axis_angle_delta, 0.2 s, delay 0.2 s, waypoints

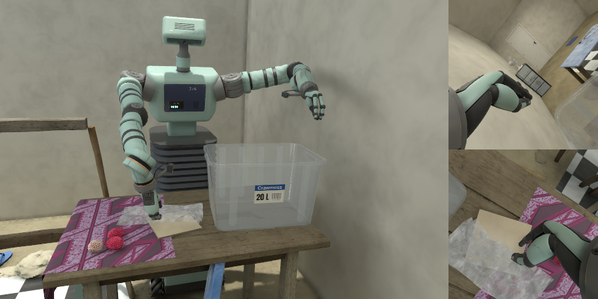R 608 -151 673, -73 28 -63, 63 -9 -77, 10, tips 13 23 104, 13 55 106, 5 37 62. L 636 376 975, 47 -3 -88, -87 10 -47, 0, tips 11 -37 103, 19 -42 105, 3 -42 105. Camera 1529 -192 1109, -93 26 -24, 26 97 2

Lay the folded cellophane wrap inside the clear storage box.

right position: 0.0 0.0 0.0; rotation: -0.81 -0.01 -0.59 0.1; thumb: -0.1 0.0 0.0; index: 0.0 0.0 -0.1; middle: 0.0 0.0 0.0
left position: 0.7 5.1 1.0; rotation: -0.27 -0.23 0.94 7.3; thumb: 0.0 -0.2 -0.1; index: 0.0 0.1 -0.1; middle: 0.0 0.1 -0.1
